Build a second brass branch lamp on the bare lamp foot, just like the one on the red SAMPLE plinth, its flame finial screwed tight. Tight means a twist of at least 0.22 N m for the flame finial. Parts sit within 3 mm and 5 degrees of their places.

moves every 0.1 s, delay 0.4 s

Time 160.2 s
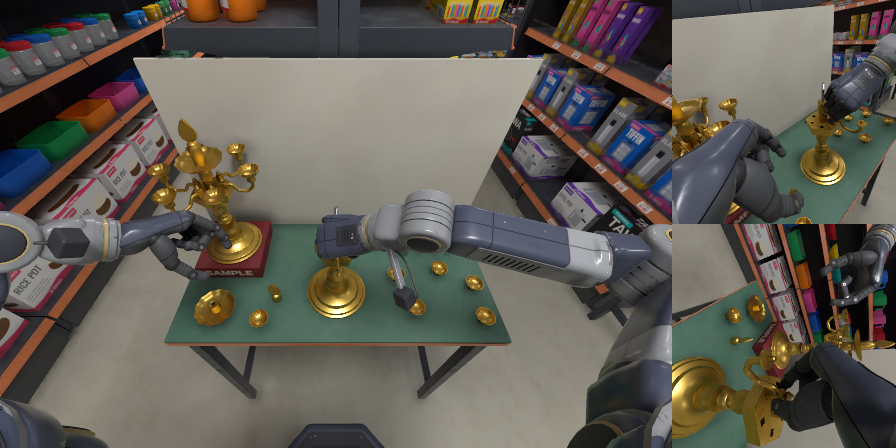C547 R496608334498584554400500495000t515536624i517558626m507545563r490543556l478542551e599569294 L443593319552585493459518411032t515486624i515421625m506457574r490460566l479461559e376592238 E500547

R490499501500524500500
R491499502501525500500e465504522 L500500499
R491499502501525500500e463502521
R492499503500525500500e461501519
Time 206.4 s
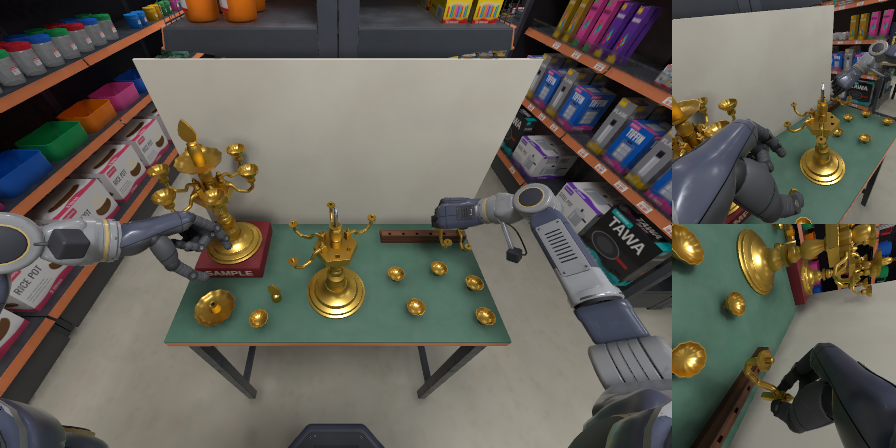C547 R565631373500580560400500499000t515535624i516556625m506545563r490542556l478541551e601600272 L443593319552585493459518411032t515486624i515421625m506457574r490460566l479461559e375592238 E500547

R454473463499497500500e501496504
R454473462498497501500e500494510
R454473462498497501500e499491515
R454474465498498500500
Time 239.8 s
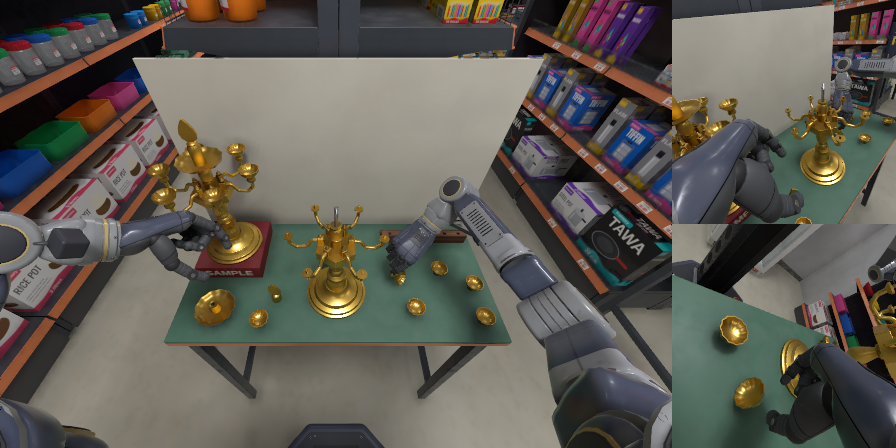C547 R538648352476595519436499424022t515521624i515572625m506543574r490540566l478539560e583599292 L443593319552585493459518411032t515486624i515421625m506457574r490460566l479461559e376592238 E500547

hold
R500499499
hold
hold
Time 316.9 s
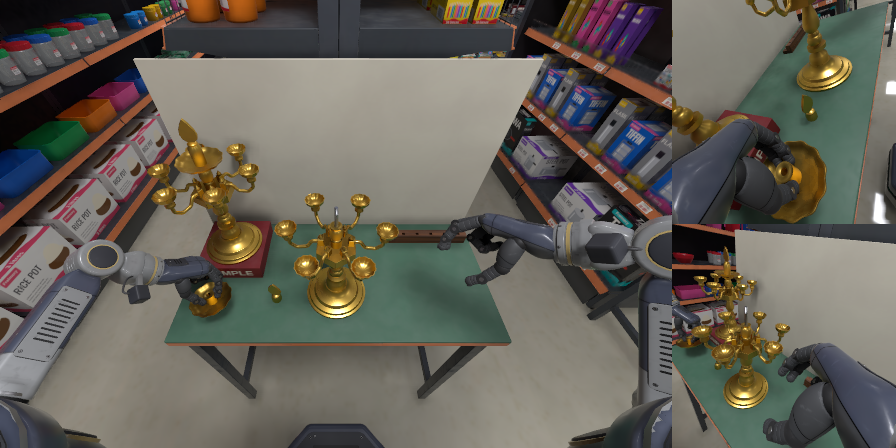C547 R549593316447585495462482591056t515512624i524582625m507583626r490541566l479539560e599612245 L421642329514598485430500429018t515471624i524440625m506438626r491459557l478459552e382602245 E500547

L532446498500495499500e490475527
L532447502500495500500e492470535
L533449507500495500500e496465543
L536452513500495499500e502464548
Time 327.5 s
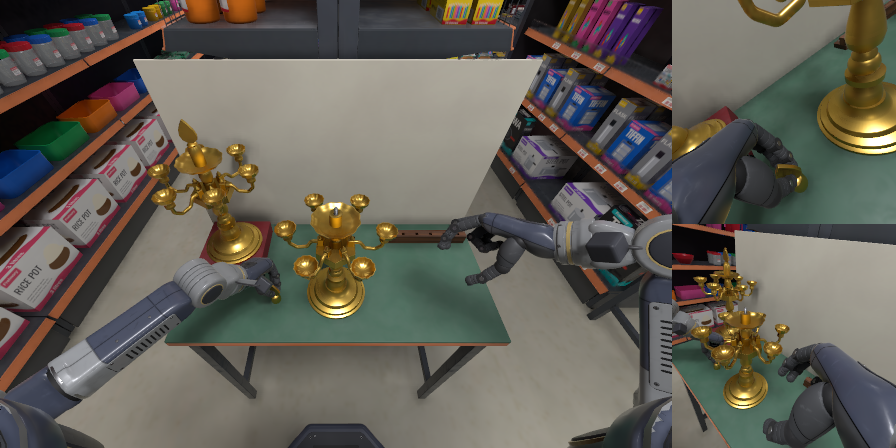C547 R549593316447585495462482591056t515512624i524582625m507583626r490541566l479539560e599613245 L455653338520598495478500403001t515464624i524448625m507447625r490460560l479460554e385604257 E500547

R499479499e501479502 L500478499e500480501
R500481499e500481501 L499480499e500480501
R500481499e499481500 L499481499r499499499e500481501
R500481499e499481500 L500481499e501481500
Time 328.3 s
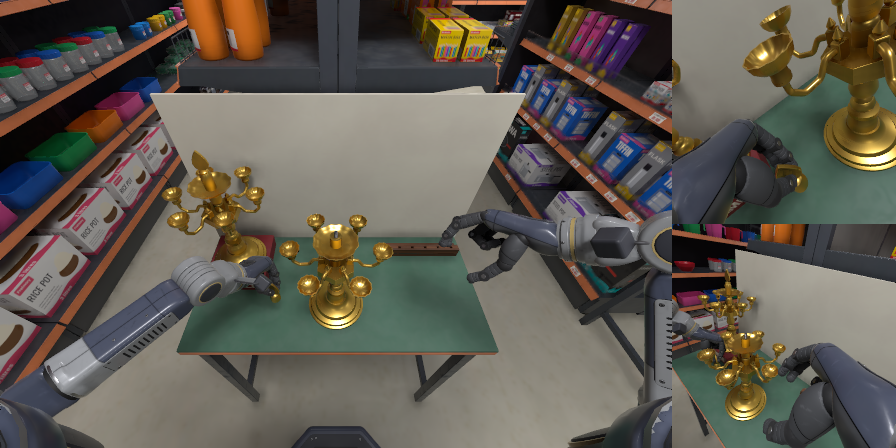C547 R549591316447585495462482591056t515512624i524582625m507583626r490541566l479539560e600612246 L455652338520598495478500403001t515464624i524448625m507447625r490458556l478458551e384604257 E500547

R499494499e496492498 Le501490500
hold
hold
hold
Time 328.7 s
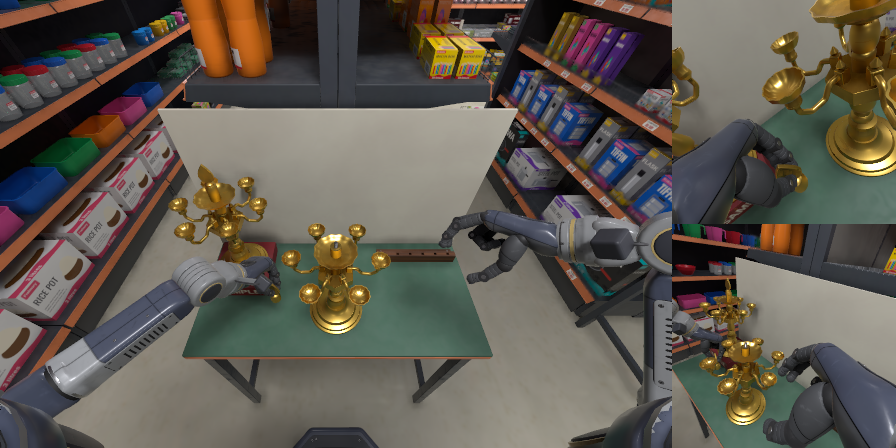C547 R549592316447585495462482591056t515512624i524582625m507583626r490541566l479539560e600612246 L455652338520598495478500403001t515464624i524448625m507447625r490458556l478458551e384604257 E500547

hold
L500485498500498500500
L499472496500497500500
L498462491501496500500
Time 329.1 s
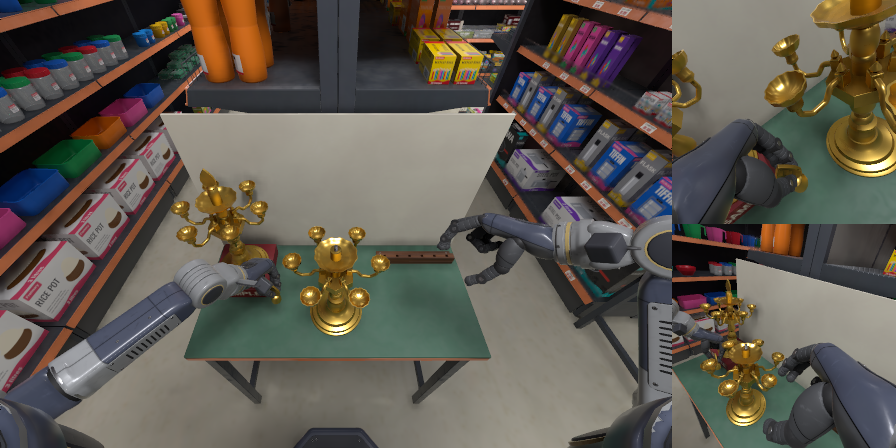C547 R549593316447585495462482591056t515512624i524582625m507583626r490541566l479539560e599612245 L455654338520598495478500403001t515464624i524448625m507447625r490458556l478458551e385604257 E500547

L498457487500494500500e493490501
L499455492500493500500e494487512
L502454501500494500500e496485523
L506453511500493500500e500482536
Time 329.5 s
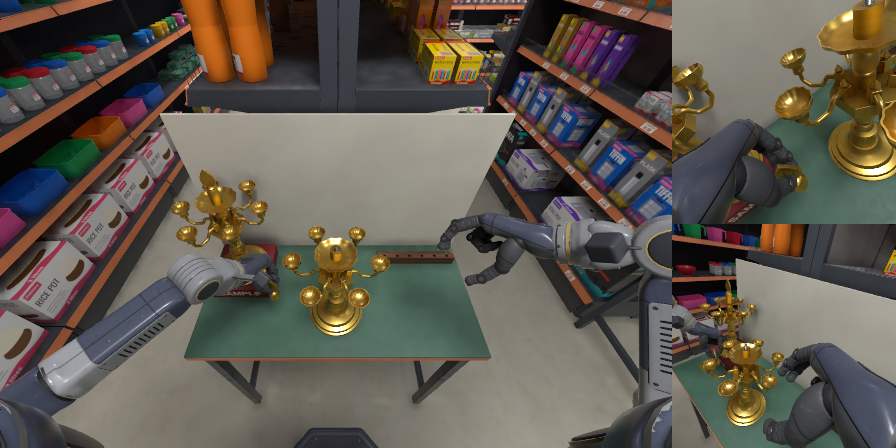C547 R549593316447585495462482591056t515512624i524582625m507583626r490541566l479539560e599612245 L455646337520598496481500402001t515464624i524448625m507447625r489458556l478458551e384603257 E500547

L509455516499491500500e505479544
L511464514499488500500e509482543
L513473509500484500500e513486539
L517479503500479500500e520488541
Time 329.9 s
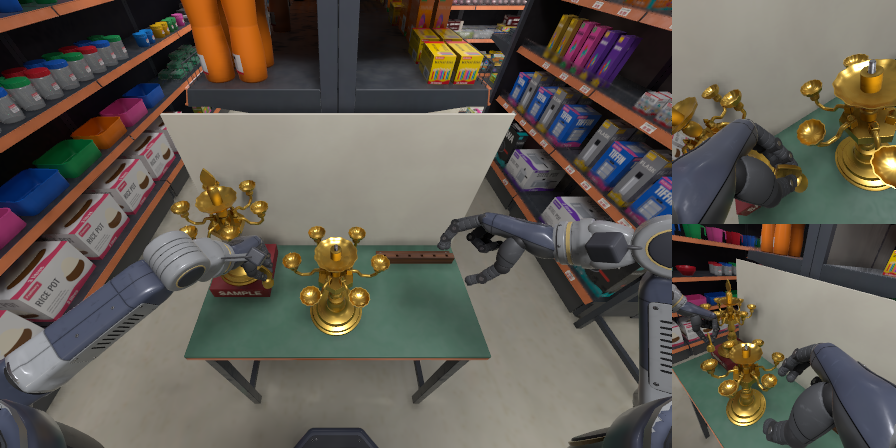C547 R549593317447585495462482591056t515512624i524582625m507583626r490541566l479539560e599612246 L455626336521598499491501400001t516464624i524448625m507447625r490458556l478458551e382598261 E500547

L521483499501476500500
L525485494501473500500
L528486491500472500500e544483549
L527487490500475500500e543473544
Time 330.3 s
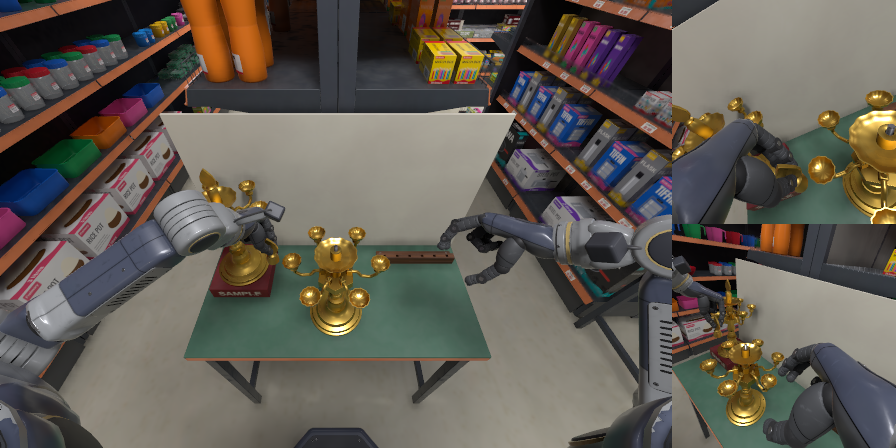C547 R549593316447585495462482591056t515512624i524582625m507583626r490541566l479539560e599612245 L460611341521598502513500401001t516464624i524448625m507447625r489458556l478458551e385590279 E500547

L525488489500478500500e535452538
L524488488499478500500e534427534
Re501501502 L524487488499476500500e540420527
L523487489500476500500e543433516
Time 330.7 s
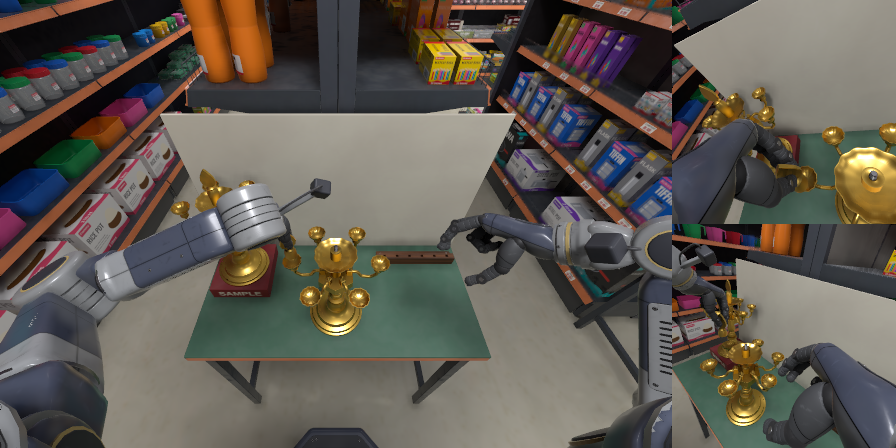C547 R549593316447585495462482591056t515512624i524582625m507583626r490541566l479539560e598612245 L472605339519598511550500414001t516464624i524448625m507447625r489458556l478458551e401585299 E500547

L519489491500481500500e536452507
L512493494500488500500e524472502
L504496497500494499500e510489500
R498499499
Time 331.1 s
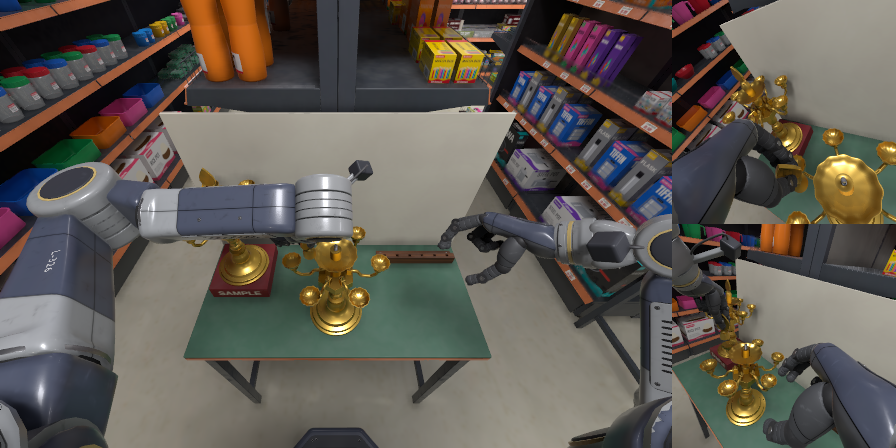C547 R549592316447585495462482591056t515512624i524582625m507583626r490541566l479539560e599612245 L482600335513598517577500436001t516464624i524448625m507447625r489458556l478458551e418557313 E500547

hold
Lt503487496m499508496r500499500
hold
hold
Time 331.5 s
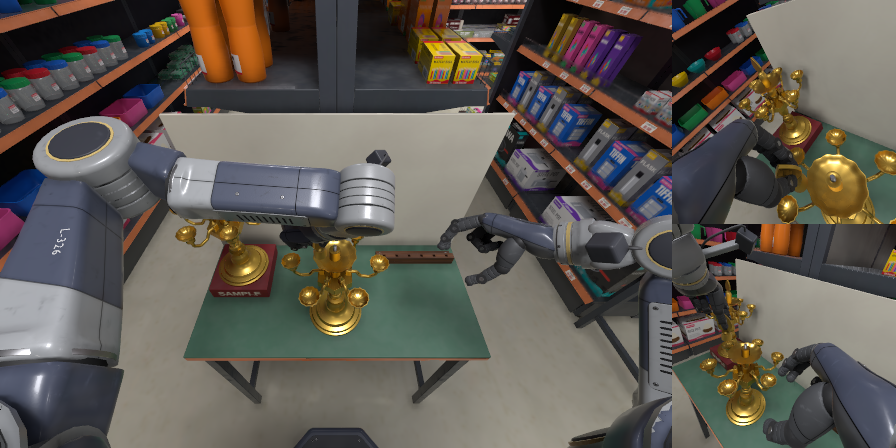C547 R549593316447585495462482591056t515512624i524582625m507583626r490541566l479539560e598612245 L487597333511598519586501449001t516464624i524448625m507447625r489458556l478458551e429544315 E500547

L505501504499500501500e506494500
L511503512e514488500
L514502517499500501500e517485499
L514502517499500501500e518487499
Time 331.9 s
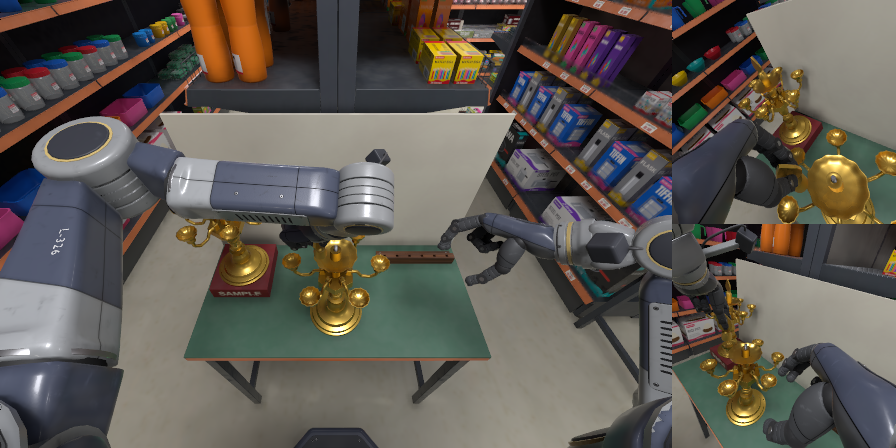C547 R549593316447585495462482591056t515512624i524582625m507583626r490541566l479539560e598612245 L487597333511598519586500449001t516464624i524448625m507448625r490457556l478458551e429544315 E500547

L511502513e514491499
L506501508e509498500
L502503503500500500500e505499500
L500505501e505498500
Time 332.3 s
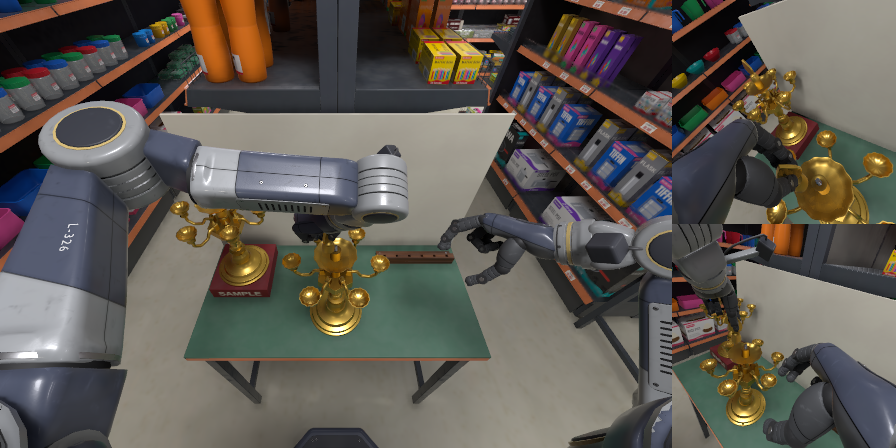C547 R549593316447585495462482591056t515512624i524582625m507583626r490541566l479539560e598612245 L492599339509598517586501449001t516464624i524448625m507448625r490457556l478458551e434539315 E500547

L500506500e504498500
L500507499e503497499
L499507499e502500500
L499506499e501503501
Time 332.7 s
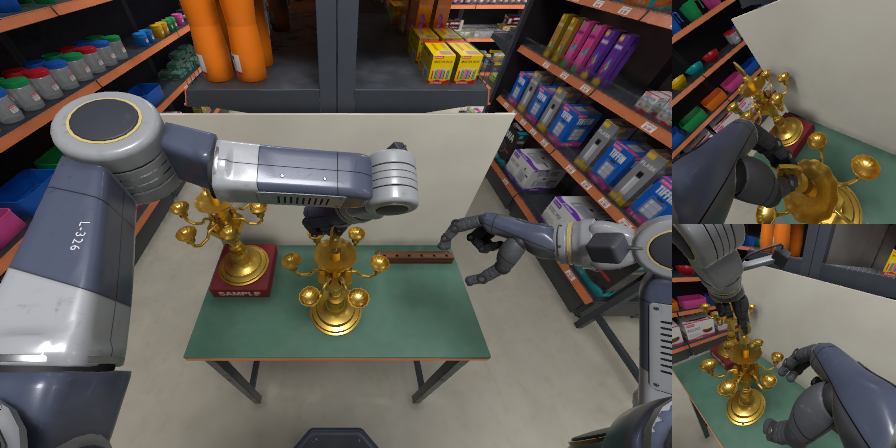C547 R549593316447585495462482591056t515512624i524582625m507583626r490541566l479539560e598612245 L495601342508598516586501449001t516464624i524448625m507448625r490457556l478458551e438537314 E500547

L499504498e501503501
Le501501500
hold
hold
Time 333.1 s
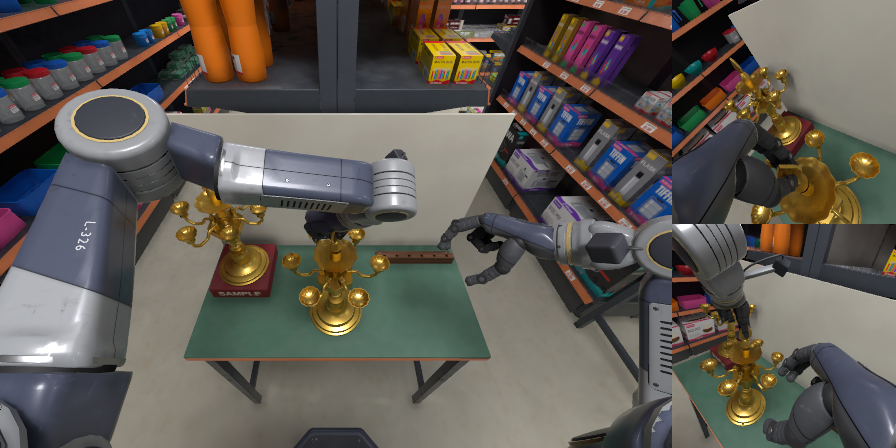C547 R549593316447585495462482591056t515512624i524582625m507583626r490541566l479539560e598612245 L495604343508598516586501449001t516464624i524448625m507448625r490457556l478458551e440537314 E500547

Lt501489496m499506497
Lt500495499i499503499m499502499
Lt500501500i500499500m500499500
Lt500502500i500498500m500498500
Lt500503500i500497500m500497500
Lt500504500i500497500m500497500
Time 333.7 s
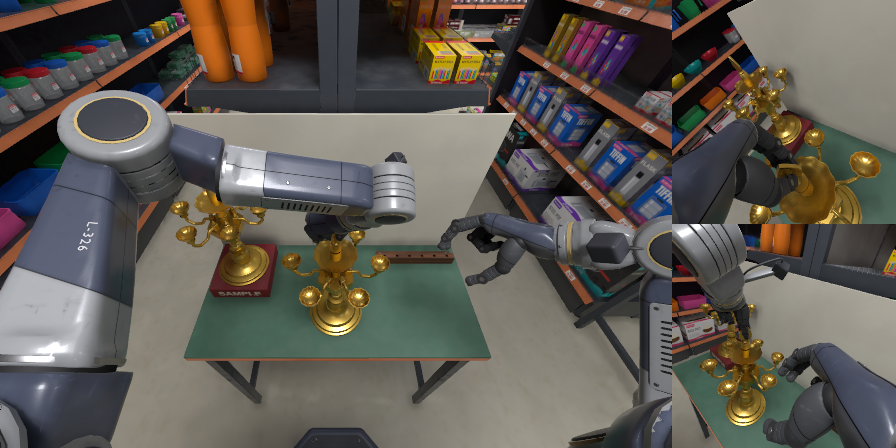C547 R549593316447585495462482591056t515512624i524582625m507583626r490541566l479539560e598612245 L495605342508598517586501449002t516464624i525447626m507447625r490457556l478458551e440537314 E500547

Lt500503500i500493500m500493500r500502503l500501503
Lt499500500i499495500m500495500r500501503
Lm499497500r500502507l501502506
L498500499l500501503
L498500499500502500500r500500504l500500503
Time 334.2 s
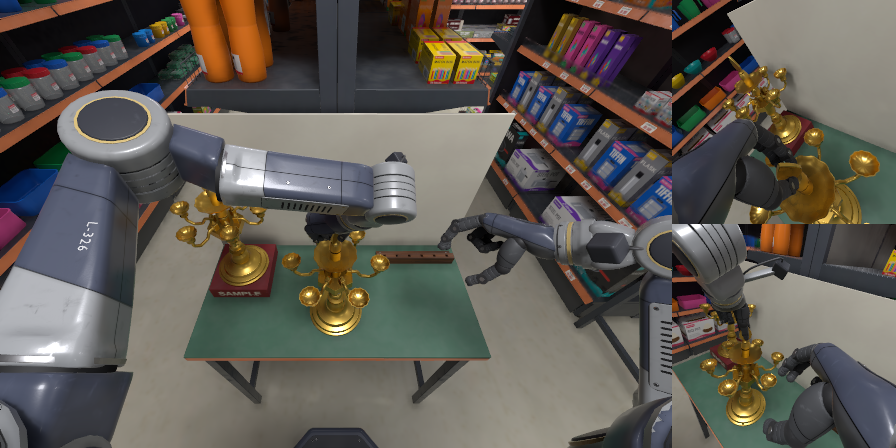C547 R549593316447585495462482591056t515512624i524582625m507583626r490541566l479539560e598612245 L495605342509598516586501449010t516468624i525443626m507443626r490457556l478458551e440537314 E500547

L499497500498518499500r500500502l500500502
L500494501496539498500r500500502e463490493
L499494501495550499500e451491489
L498497501494552500500l501500501e450498487
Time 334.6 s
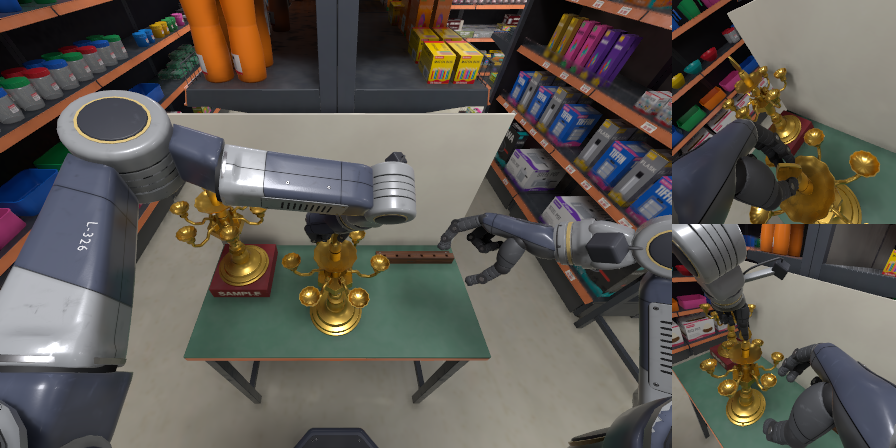C547 R549593316447585495462482591056t515512624i524582625m507583626r490541566l479539560e598612245 L495605342509598516586501449013t515468624i524439626m506439626r490459563l478460556e440537314 E500547

L500499501494551500500i500502499r500501501
L502499501495549501500e462510488
L503499500496547502500i500503499l500501501
L503499500496545503500i500503499
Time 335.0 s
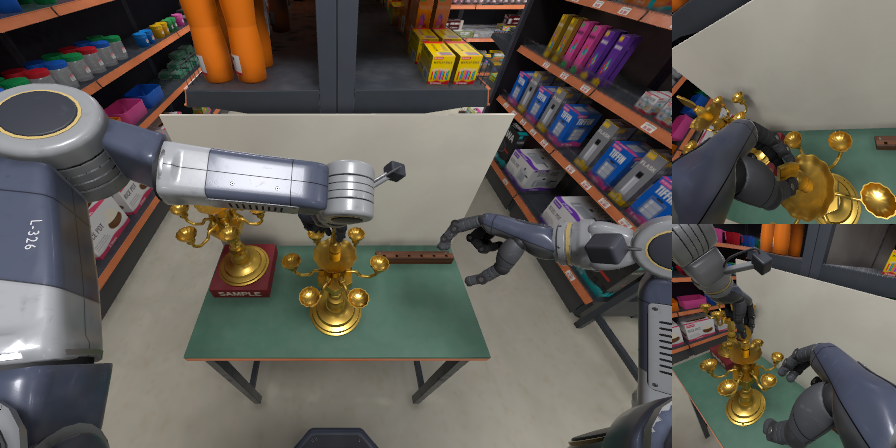C547 R549593316447585495462482591056t515512624i524582625m507583626r490541566l479539560e598612245 L496604343515599502543495410014t515467624i524437626m506439626r490459565l478460558e426534312 E500547

L503499499497544503500i500503499e489519499
L502499498498545504500i500503499
L502500498498546505500
L502500497499549505500i499504499e513521510
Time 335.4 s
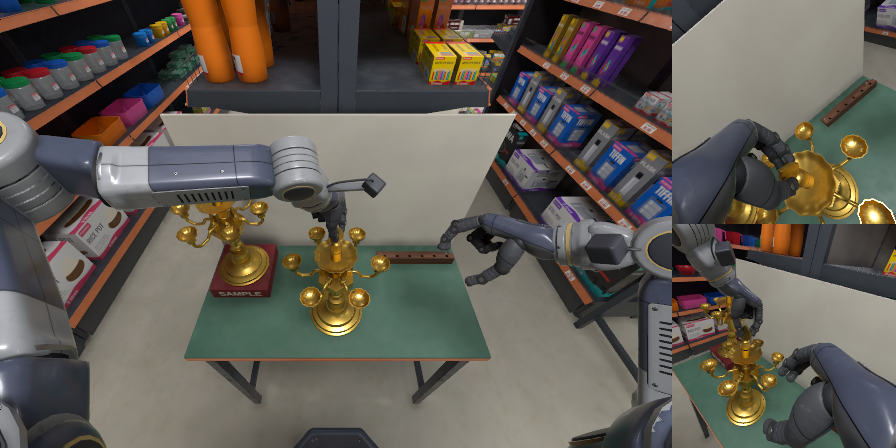C547 R549593316447585495462482591056t515512624i524582625m507583626r490541566l479539560e598612245 L496604343507599485473488405014t515468624i524438626m506439626r490460566l479461559e410538307 E500547

L501500497500551505500
L501500496502553506500
L500500495503553506500t499499500e528508512
L499500495503553505500e528502510
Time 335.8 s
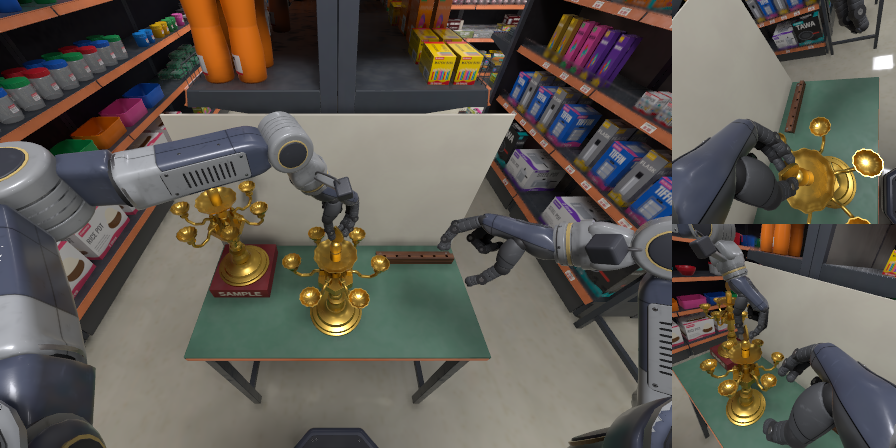C547 R549593316447585495462482591056t515512624i524582625m507583626r490541566l479539560e598612245 L497604343489598482420480444014t515468625i524439625m506439626r490460566l478461560e408547308 E500547

L498500495504553505500e528502509
L497500495505552504500i500503500e525500507
L497498496505547502500t499498499e518497504
L499485499504510501500t499497499i500502500e504491500
